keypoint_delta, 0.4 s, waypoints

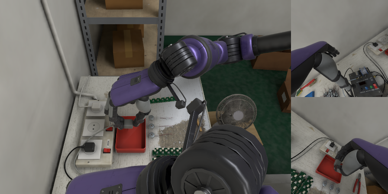R -64 759 539, -6 100 0, -100 -6 1, 31, tips 26 54 217, 43 111 220, 12 111 220, -18 75 98, -39 73 89. L -68 545 135, 0 100 0, 100 0 1, 168, tips 26 19 216, 37 -182 218, 7 -183 219, -22 -184 213, -49 -181 180. Camera 867, 0 75 66, 100 0 0

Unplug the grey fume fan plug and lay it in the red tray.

R507548498495499500524504500t506551479i495472490m498473489r500500500l501499501 L500500500499501500499500500
